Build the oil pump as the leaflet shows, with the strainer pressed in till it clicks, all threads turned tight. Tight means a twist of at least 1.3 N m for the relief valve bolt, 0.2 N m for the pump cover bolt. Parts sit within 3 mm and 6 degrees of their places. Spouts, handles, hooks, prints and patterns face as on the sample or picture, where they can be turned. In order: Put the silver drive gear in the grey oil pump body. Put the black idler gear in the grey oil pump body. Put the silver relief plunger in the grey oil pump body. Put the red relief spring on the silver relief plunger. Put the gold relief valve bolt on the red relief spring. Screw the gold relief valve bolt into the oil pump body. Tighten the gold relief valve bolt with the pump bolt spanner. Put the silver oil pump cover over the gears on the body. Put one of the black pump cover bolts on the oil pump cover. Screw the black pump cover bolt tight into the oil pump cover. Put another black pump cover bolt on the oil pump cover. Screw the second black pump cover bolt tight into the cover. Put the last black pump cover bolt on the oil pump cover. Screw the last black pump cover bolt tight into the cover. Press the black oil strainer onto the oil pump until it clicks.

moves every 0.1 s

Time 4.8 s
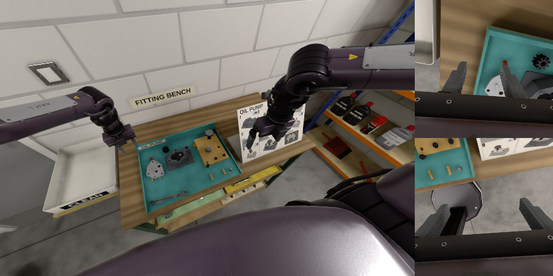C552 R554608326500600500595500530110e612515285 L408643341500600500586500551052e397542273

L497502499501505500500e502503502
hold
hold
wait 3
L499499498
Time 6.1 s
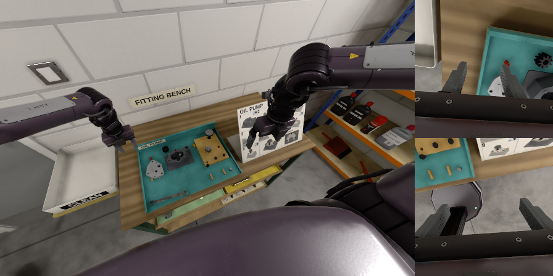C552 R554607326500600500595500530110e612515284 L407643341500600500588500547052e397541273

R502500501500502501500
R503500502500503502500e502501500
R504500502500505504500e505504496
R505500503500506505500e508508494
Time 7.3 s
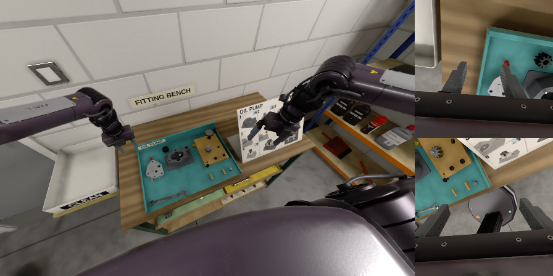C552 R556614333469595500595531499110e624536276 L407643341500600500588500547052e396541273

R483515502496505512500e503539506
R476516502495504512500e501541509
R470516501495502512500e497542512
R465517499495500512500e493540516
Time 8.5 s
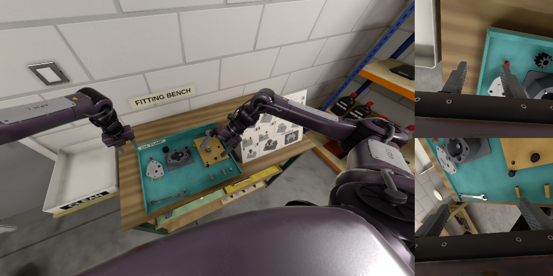C553 R506632331440575473578563503110e604572304 L407643341500600500588500547052e397541273

R465507491503487495500e461491534
R471507494505487494500e462485530
R477507496506488492500e461482527
R483507500508489491500e463476523
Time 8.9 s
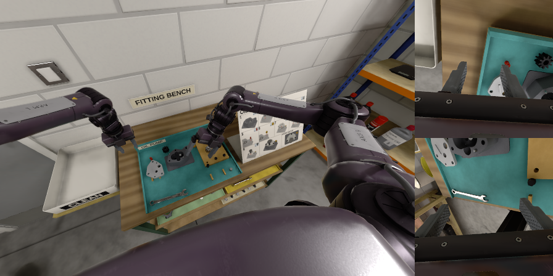C553 R490635328455583466580554524110e587566317 L407643341500600500588500547052e397541272

R490507505509490490500e463474520
R496505509510491489500e465473516
R500504513510492489500e467472512
R503502517510493489500e468473509
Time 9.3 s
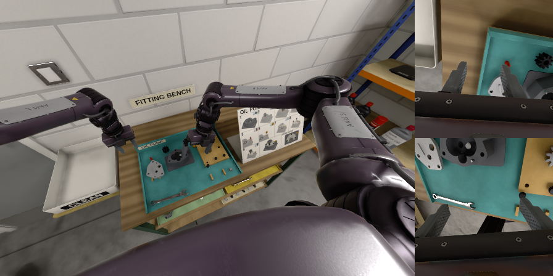C553 R487638332473593474583536543110e573553324 L407643340500600500588500547052e397541272

R505499519511494490500e471473505
R507497520511495491500e476475503
R509496520510496491500e478479501
R509494520509497492500e479479499
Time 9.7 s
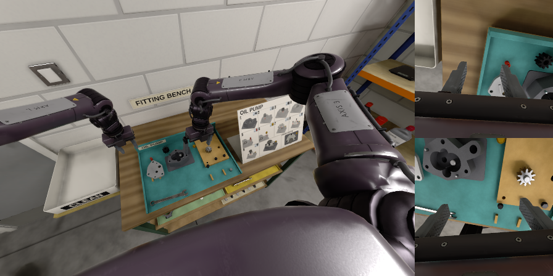C552 R490638341489599488583516554110e563542325 L407644341500600500588500547052e397542273

R508494518508498493500e482484499
R507493515507499494500e485487499
R507495512505499496500e488491499
R505495508504499497500e491494499
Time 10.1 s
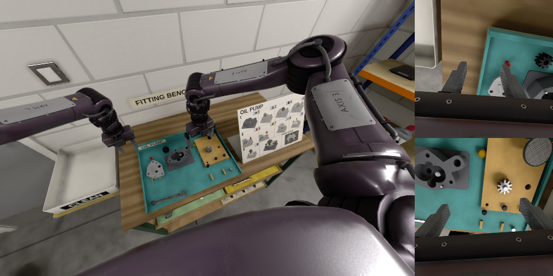C553 R493635349498600498582502557110e558535325 L407643340500600500588500547052e397541272

R503497504e493496499
hold
hold
hold
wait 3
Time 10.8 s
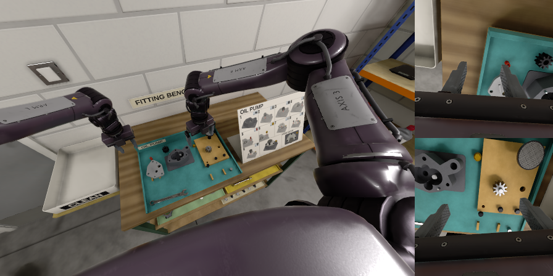C553 R493634350500600500582500557110e557533324 L407643340500600500588500547052e397541272

R502499498
hold
hold
hold
R504504500500500500460
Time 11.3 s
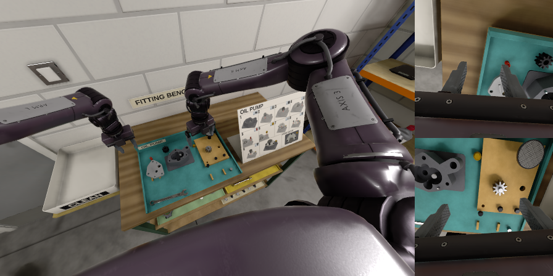C553 R494634350500600500582500557110e557533324 L407643340500600500588500547052e397541272

R508511501500500500460
R512518504500500500460
R515522506
R516522505500500500460
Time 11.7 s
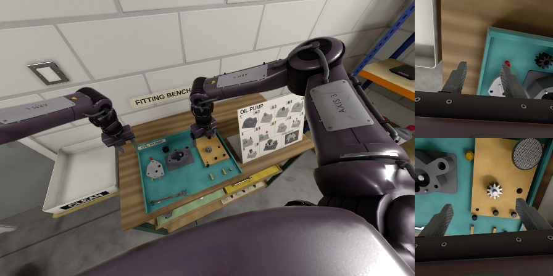C553 R498642352500600499582500557091e559538325 L407643340500600500588500547052e397541272

R514520505501500500460
R510514503501500500460
R506508501500500500468
R504503500
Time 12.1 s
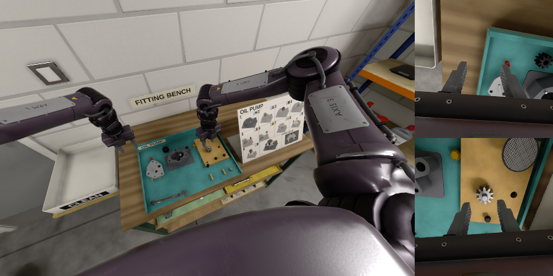C553 R503649354500600500582500557034e561541325 L407643340500600500588500547052e397541272

R502500499
hold
hold
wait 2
R500507499
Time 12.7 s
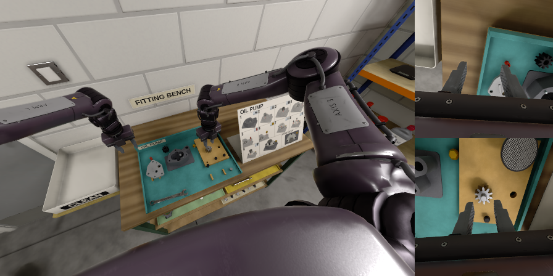C553 R503649354500600500582500557030e561541325 L407643340500600500588500547052e397541272

R500515499
R500519499e492511502
R500519499e492510502
R501513499e493508501
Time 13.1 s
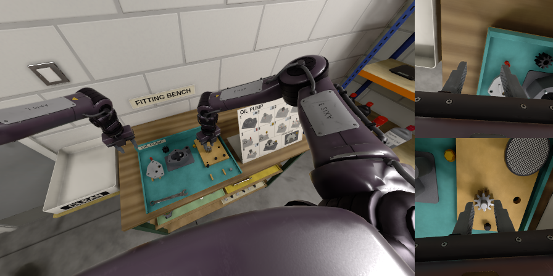C553 R503656354500600500582500557030e558546326 L407643340500600500588500547052e397541272

R501507499
R501502499
hold
R500499499501500500470
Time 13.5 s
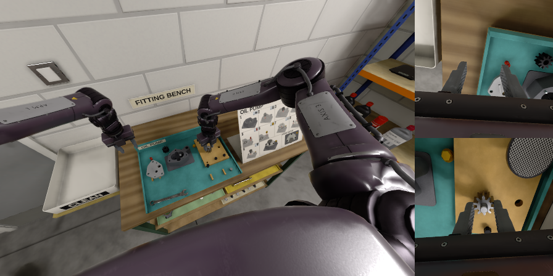C553 R503659354500600500582500557030e558547326 L407643340500600500588500547052e397541272

hold
hold
hold
hold
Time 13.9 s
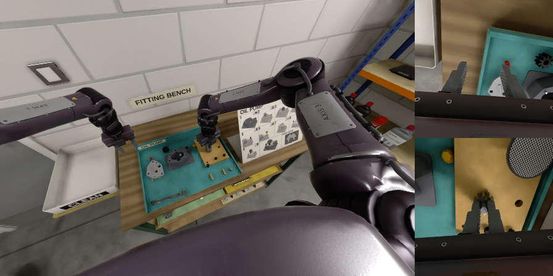C553 R503659354500600501582499557011e558547326 L407643340500600500588500547052e397541272

hold
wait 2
R501490499
R500479498
R495468497500497500500
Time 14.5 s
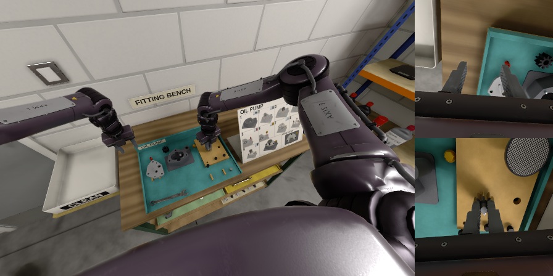C553 R503655354500600501582499557011e559544326 L407643340500600500588500547052e397541272

R488463494500493500500
R472468489500486500500e479482498
R458479484499479500500e463487498
R449489483500474500500e455495497
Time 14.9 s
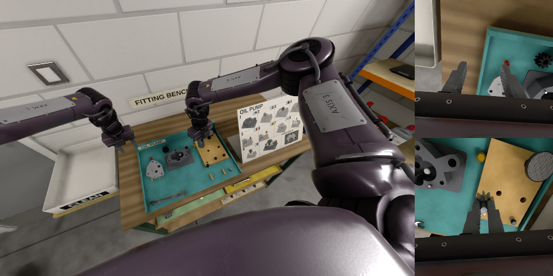C553 R493643351500600500571500570011e551536325 L407643340500600500588500547052e396541272

R447496482500473500500e450500494
R448501481500474500500e449504491
R450503482500475501500e451505488
R459508484500479501500
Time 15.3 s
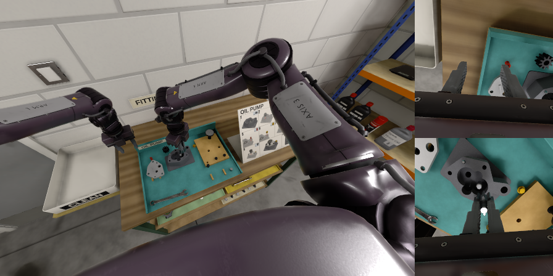C553 R467642342500600500533500594011e531537321 L407643340500600500588499547052e397541272

R471514489501484500500
R486515494501491500500
R496512498500497501500
hold
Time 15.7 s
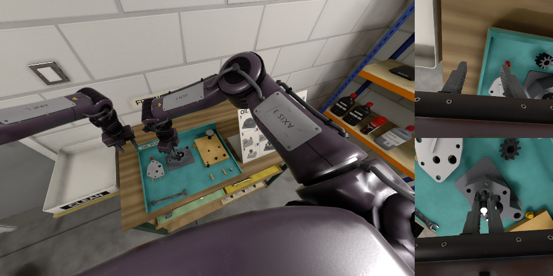C552 R459649339500600500518500598011e522542318 L408643341500600500588499547052e398541273

R502501499
hold
hold
hold
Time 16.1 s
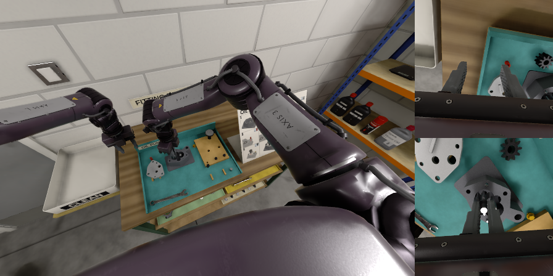C553 R459649339500600500518500598011e522542318 L407643340500600500588499547052e397541272

R502501500
R503503500500501500500
R502504499e498511500
R502504499e500511501
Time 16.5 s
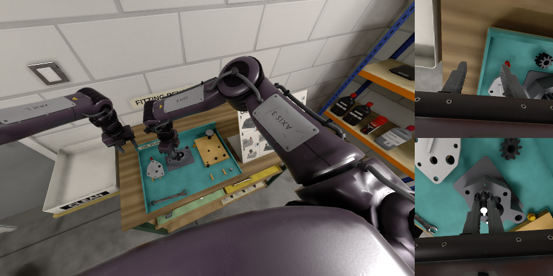C553 R459650339500600500519500598011e522544318 L407643340500600500588500547052e397541272

R502504500e498508500
R501504499e496506499
R501504499e496508498
R502505499e497507499
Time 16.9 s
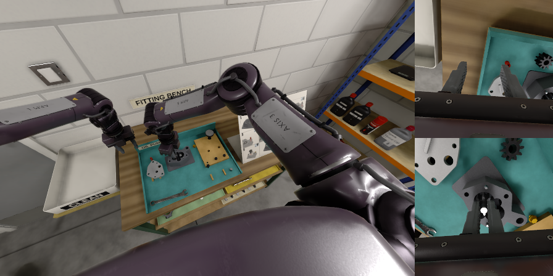C552 R459653339500600500519500598011e522546318 L407643340500600500588500547052e397541272

R501504499
R501504499
R502504499
R501504499
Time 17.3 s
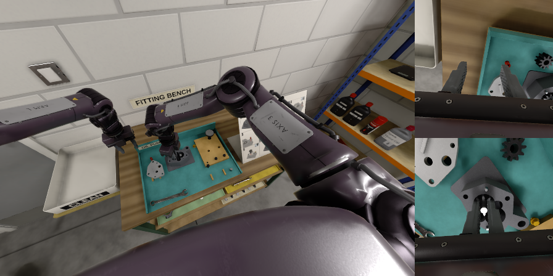C553 R459656339500600500519500598011e521548318 L407644340500600500588500547052e397542273

R501503499
R501502499
hold
hold
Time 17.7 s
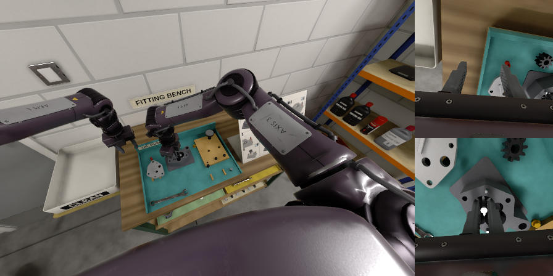C553 R459657339500600500519500598011e521549318 L407644340500600500588499547052e397542273

hold
R502499499500500500511
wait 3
R501499499
hold
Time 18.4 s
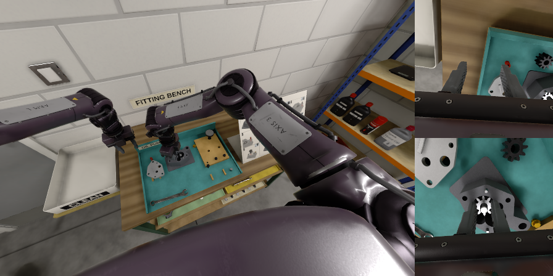C553 R459657339500600500519500598022e521549318 L407644340500600500588499547052e397542273

R502495499
R502487499
R509482497500499500508 L505500500
R523483495500496500500 L511503502
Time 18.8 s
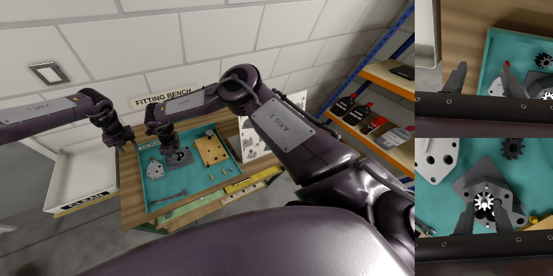C553 R460653339500600500518500598030e523546319 L408644341500600500588499547052e398542273

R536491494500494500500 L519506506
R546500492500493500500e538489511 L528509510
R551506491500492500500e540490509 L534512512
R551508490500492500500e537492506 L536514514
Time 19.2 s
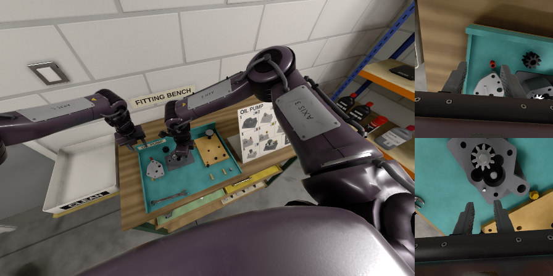C553 R479651336500600501507499600030e540540324 L419648345500600500588500547052e404545279

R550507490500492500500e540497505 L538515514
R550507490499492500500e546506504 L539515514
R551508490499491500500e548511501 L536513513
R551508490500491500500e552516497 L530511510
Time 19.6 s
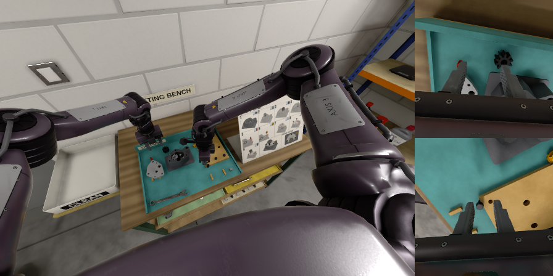C553 R498655332500600500496500600030e561541325 L433654351500600500588500547052e417552286

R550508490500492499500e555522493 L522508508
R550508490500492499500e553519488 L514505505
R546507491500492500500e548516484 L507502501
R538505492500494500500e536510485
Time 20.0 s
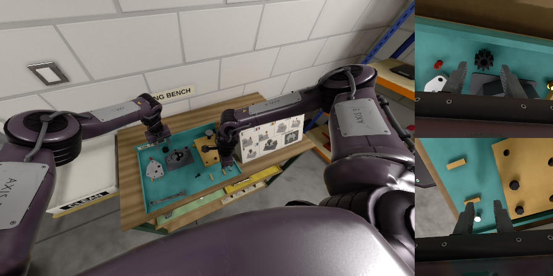C553 R522658328499600500481500598030e584549320 L442658355500600500588500547052e424555289

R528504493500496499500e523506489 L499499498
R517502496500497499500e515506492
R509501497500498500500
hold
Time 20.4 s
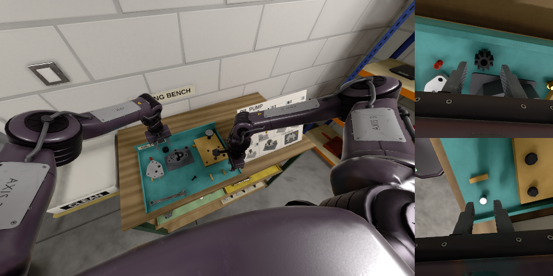C553 R531660327500600500477500597030e593551316 L442658355500600500588500547052e424555289

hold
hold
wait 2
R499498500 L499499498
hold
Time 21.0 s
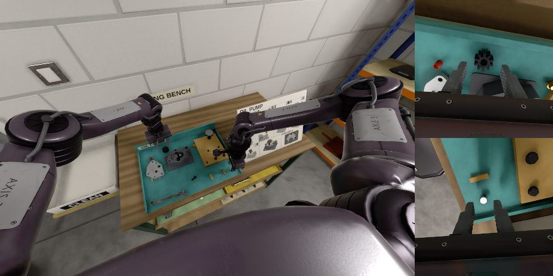C553 R532660327500600500477500597030e593551315 L442658355500600500588500547052e424555289

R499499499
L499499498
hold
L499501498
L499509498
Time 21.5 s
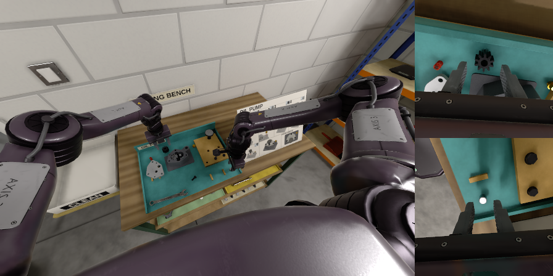C553 R531660327500600500477500597030e593551315 L441658355500600500588500547052e424555289

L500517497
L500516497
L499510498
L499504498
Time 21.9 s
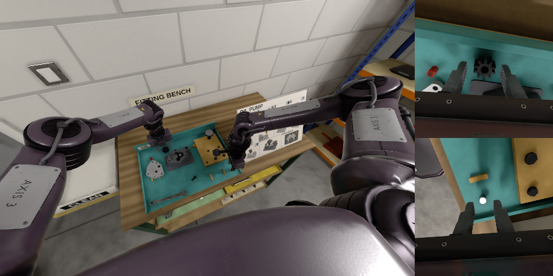C553 R531660327500600500477500597030e593551315 L441665355500600500588500547052e426559289

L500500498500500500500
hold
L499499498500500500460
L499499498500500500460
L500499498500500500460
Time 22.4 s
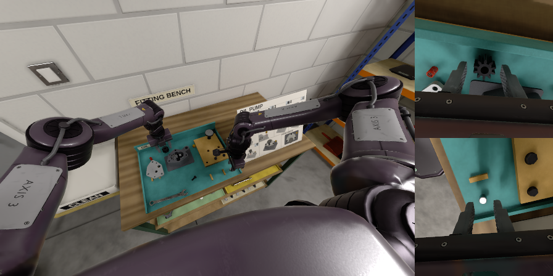C553 R531660327500600500477500597030e593551315 L441665355500600500588500547052e426560290

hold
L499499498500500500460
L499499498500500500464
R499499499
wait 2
